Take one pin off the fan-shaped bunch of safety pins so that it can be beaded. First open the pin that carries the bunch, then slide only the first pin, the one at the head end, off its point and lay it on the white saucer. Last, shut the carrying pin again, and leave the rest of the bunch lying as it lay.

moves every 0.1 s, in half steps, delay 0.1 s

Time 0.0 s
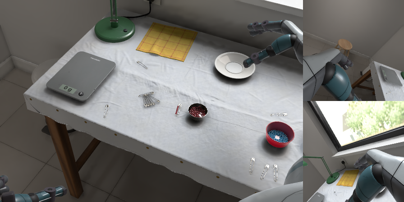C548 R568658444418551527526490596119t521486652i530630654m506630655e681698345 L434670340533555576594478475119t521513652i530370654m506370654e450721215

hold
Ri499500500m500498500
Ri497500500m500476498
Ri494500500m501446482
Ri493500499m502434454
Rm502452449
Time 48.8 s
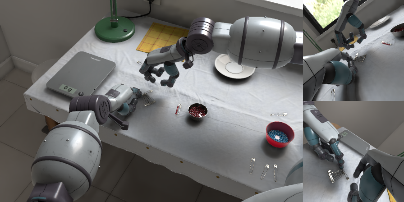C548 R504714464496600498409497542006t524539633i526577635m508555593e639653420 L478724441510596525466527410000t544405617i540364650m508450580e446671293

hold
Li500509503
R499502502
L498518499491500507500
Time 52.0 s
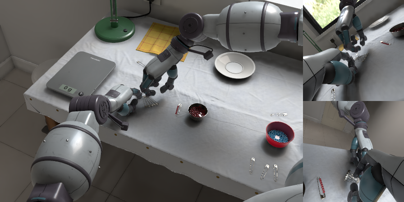C548 R503716453491599493411489456006t524539633i526577635m508555593e625634427 L478725441510596525465526410000t544405617i541365650m508450580e446671293

R496506491500466504500e450458514
R496508491500466504500e451466513 Li497512504
R496520491499470502500
R496530491500476500500
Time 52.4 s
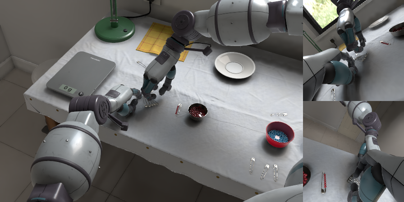C548 R502717451490599491426486435006t524539633i526577635m508555593e615625430 L478725441510596525465526410000t544405617i540365650m508450580e446671293

R499526495498486499500 Li498512503
hold
hold
hold
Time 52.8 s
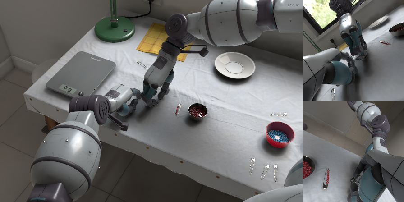C548 R502721449491599489434486426006t524539633i526577635m508555593e609623431 L478725441510596525464526410000t544405617i540365650m508450580e446671293

Li498511503
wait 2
Li497511504
hold
R500508504
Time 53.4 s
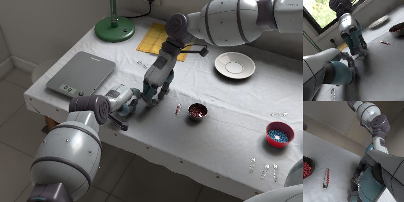C548 R502721449491599489434486427006t524539633i526577635m508555593e609623431 L478725441510596524465526410000t544405617i540365650m508450580e446671293

R500512504
R500510504500500500500
Li498511503
R499504502 Li498510503
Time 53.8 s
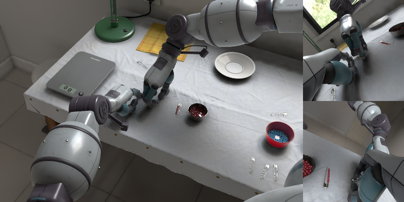C548 R502722449491599489434486427006t524539633i526577635m508555593e609623431 L478725441510596525464526410000t544405617i540365650m508450580e446671293

hold
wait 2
R500506504
hold
hold
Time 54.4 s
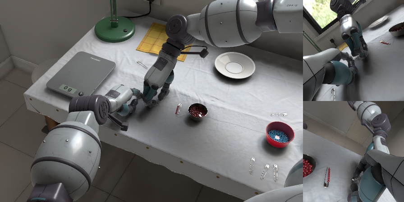C548 R502722449491599489434486427006t524539633i526577635m508555593e609623431 L478725441510596524464526410000t544405617i540364650m508450580e446671293

hold
hold
Li498509503
hold
hold
R499506502
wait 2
R498504503 L500524504
